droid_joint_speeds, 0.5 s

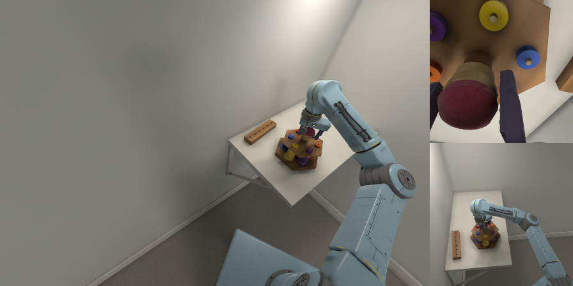R joints 25 89 114 86 151 -151 -60, 621 98 141, 0 0 -100, -4 100 0, 59. Torso joints 520. Base. Camera 10 219 654, 59 28 -76, 43 -90 0

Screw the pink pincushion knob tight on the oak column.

[0.08, -0.06, -0.09, 0.09, -0.07, 0.21, -0.97, 0.41, 0.002, 0.000, 0.000, 0.000]
